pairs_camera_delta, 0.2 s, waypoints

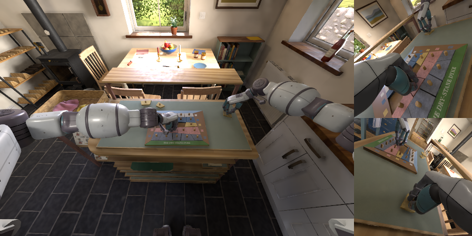R 380 -47 867, -5 66 75, -97 -20 11, 0, tips 22 45 153, 33 64 155, 9 68 154. L -29 66 758, 7 60 79, -58 67 -46, 0, tips 22 -47 153, 34 -65 155, 9 -69 154. Base. Head 0 49. Camera 663, 0 -66 -75

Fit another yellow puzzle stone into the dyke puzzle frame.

R: position x=+0 y=+0 z=+0 grip=+1 thumb thumb_x=+0 thumb_y=+5 thumb_z=-1 index index_x=-1 index_y=-3 index_z=-1 middle middle_x=+0 middle_y=-3 middle_z=-1 | L: position x=+0 y=+2 z=+2 rotation rx=-0.6 ry=-0.5 rz=+0.5 thumb thumb_x=+0 thumb_y=-6 thumb_z=-2 index index_x=-1 index_y=+2 index_z=-1 middle middle_x=+0 middle_y=+3 middle_z=-1 | base forward=+0 left=+0 turn_left=+0.0 | head pan=+0.0 tilt=-0.1
